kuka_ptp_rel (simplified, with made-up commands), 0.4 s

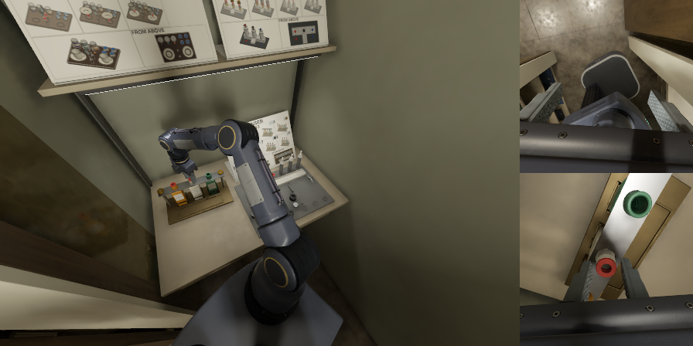R joints 5 56 16 60 -36 71 99, 620 -198 158, 0 0 -100, -99 -17 0, 36. L joints 6 -33 -12 112 -26 95 35, 169 386 390, 0 0 -100, 82 -57 0, 110. Torso joints 586. Base. Head -45 48. Camera 27 -56 778, 47 -47 -75, -71 -70 0

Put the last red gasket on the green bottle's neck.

R: PTP_REL {A1 -0.11, A2 -1.65, A3 0.10, A4 -0.12, A5 0.60, A6 1.69, A7 -0.68}
R: GRIP(38.9)
L: PTP_REL {A1 0.00, A2 -0.05, A3 0.00, A4 0.03, A5 -0.01, A6 0.00, A7 -0.01}
